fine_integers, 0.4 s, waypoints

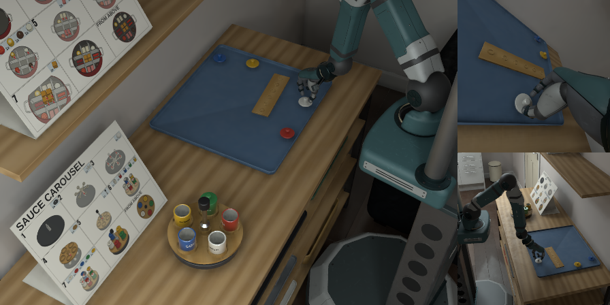R 483 -119 40, 0 0 -100, 95 -30 0, 15, tips 15 25 124, 15 67 126, 6 43 74. Base. Camera -294 1330 1473, 42 -55 -73, -79 -61 0
48290,-11946,4001,25290,18593,-62,1512,1526,2518,12441,1508,6749,12563,637,4312,7376,0,0,0

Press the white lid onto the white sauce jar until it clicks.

48306,-11922,2967,25281,18568,-62,385,1532,3240,12447,1625,5761,12573,619,4335,7370,-4,0,3
